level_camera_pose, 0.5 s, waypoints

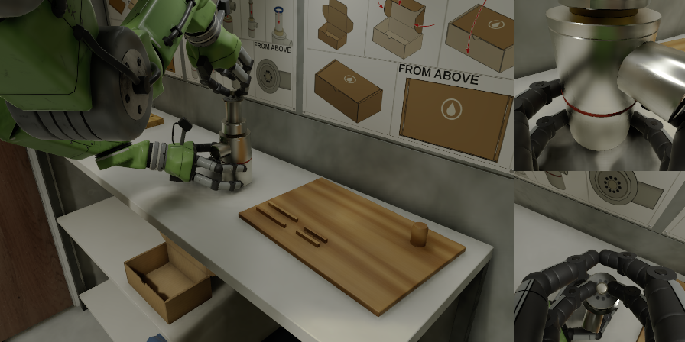R -53 213 813, 24 73 63, 94 -1 -35, 0, tips 18 -7 146, 18 7 145, -18 15 147, -18 -10 147. L -57 394 803, 95 27 17, 17 0 -98, 56, tips 18 37 146, 18 -35 146, -18 -36 146, -18 38 146. Base. Camera 426, -1 45 89, 100 3 0
R487553453524573563594499465000t500500500i500500500m500500500r500500500 L486598451595527517517500402056t500500500i500500500m500500500r500500500 B500500500

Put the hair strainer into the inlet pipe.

R487553453525573564593499464014t500492501i500507501m500499500r500495500 L486598451595526517518501402060t500502500i500498500m500498500r500502500
